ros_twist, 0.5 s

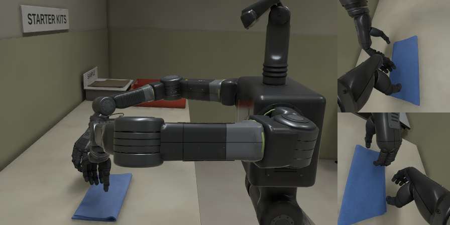R 574 -137 85, -6 -9 -99, 50 86 -11, 48, tips 15 15 124, 21 79 125, 4 78 125, -13 79 122, -28 81 109. L 506 -21 85, -7 9 -99, -53 84 11, 48, tips 15 -15 124, 21 -78 125, 4 -78 125, -13 -79 121, -28 -81 109. Base. Camera 265 851 602, 4 -96 -29, -100 -5 4

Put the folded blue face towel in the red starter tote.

right_twist: {linear: {x: -0.019, y: 0.052, z: -0.031}, angular: {x: 0.14, y: -0.06, z: 0.57}}
right_gripper: {position: 0.048}
right_thumb: {thumb_x: 0.000, thumb_y: 0.000, thumb_z: 0.000}
right_index: {index_x: 0.000, index_y: 0.000, index_z: 0.000}
right_middle: {middle_x: 0.000, middle_y: 0.000, middle_z: 0.000}
right_ring: {ring_x: 0.000, ring_y: 0.000, ring_z: 0.000}
right_little: {little_x: 0.000, little_y: 0.000, little_z: 0.000}
left_twist: {linear: {x: -0.050, y: -0.062, z: -0.030}, angular: {x: -0.16, y: -0.07, z: -0.61}}
left_gripper: {position: 0.049}
left_thumb: {thumb_x: 0.000, thumb_y: 0.000, thumb_z: 0.000}
left_index: {index_x: 0.000, index_y: 0.000, index_z: 0.000}
left_middle: {middle_x: 0.000, middle_y: 0.000, middle_z: 0.000}
left_ring: {ring_x: 0.000, ring_y: 0.000, ring_z: 0.000}
left_little: {little_x: 0.000, little_y: 0.000, little_z: 0.000}
cmd_vel: {linear: {x: 0.000, y: 0.000}, angular: {z: 0.000}}
